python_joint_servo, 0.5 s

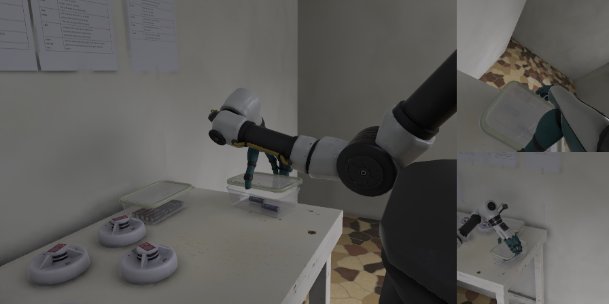R joints 33 13 71 -25 -104 87, 498 -438 76, 1 2 -100, -18 -98 -2, 96, tips 15 -18 119, 21 116 118, 4 117 118, -13 116 117, -28 109 98. Torso joints 374. Camera 132 342 344, 50 -84 -22, -86 -51 -4
arm.servo_j([0.578, 0.231, 1.241, -0.441, -1.818, 1.516])
arm.gripper.move(0.096)
arm.move_thumb(0.015, -0.018, 0.119)
arm.move_index(0.021, 0.116, 0.118)
arm.move_middle(0.004, 0.117, 0.118)
arm.move_ring(-0.013, 0.116, 0.117)
arm.move_little(-0.028, 0.109, 0.098)
torso.move(0.374)

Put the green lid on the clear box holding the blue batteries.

arm.servo_j([0.600, 0.233, 1.173, -0.421, -1.778, 1.532])
arm.move_thumb(0.013, -0.001, 0.123)
arm.move_index(0.020, 0.107, 0.121)
arm.move_middle(0.005, 0.116, 0.118)
arm.move_ring(-0.013, 0.110, 0.119)
